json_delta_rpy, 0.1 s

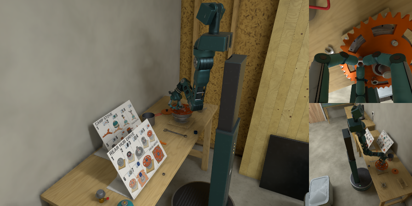R 355 -215 142, 0 0 -100, -85 -53 0, 13, tips 0 -15 135, 13 7 135, -13 7 135. Base. Camera -340 1358 996, 45 -79 -42, -87 -49 -2

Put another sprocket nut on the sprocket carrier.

{"arm": {"position": {"x": -0.4, "y": 0.1, "z": -2.3}, "grip": 0.00}}
